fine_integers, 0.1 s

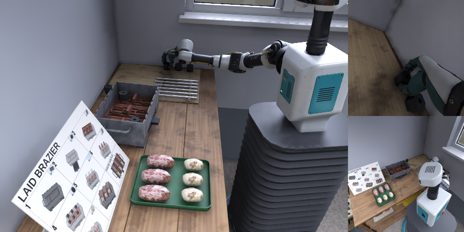R 461 -769 845, 14 -23 -96, 50 -82 27, 36, tips 15 21 124, 23 72 126, 6 73 125, -10 40 64, -21 39 57. Base. Camera 633 838 1561, -12 -82 -57, -99 12 3
46129,-76924,84530,27681,7745,1004,3632,1511,2112,12449,2349,7236,12550,597,7251,12521,-958,3997,6350,-2077,3882,5695,0,0,0

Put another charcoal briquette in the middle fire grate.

46877,-75791,86581,27664,7745,1004,2096,1606,3301,12248,2286,6617,12447,595,6653,12418,-961,4003,6122,-2003,3983,5423,-3,-15,2
